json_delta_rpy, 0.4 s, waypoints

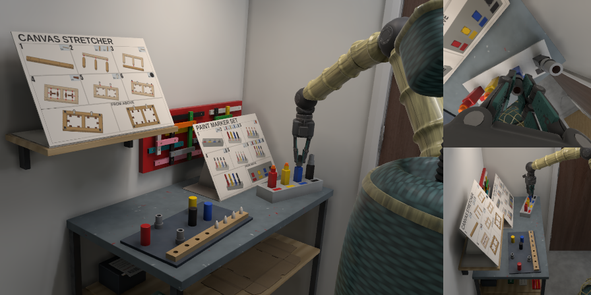R 761 -557 946, 0 0 -100, -77 -64 0, 16. Base. Camera -167 715 1368, 71 -65 -25, -66 -74 5

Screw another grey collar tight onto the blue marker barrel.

{"arm": {"position": {"x": -0.9, "y": -0.6, "z": 1.4}, "rotation": {"roll": -0.9, "pitch": 0.1, "yaw": -49.0}, "grip": 0.00}, "base": {"forward": 0.1, "left": 0.0, "turn_left": 0.0}}
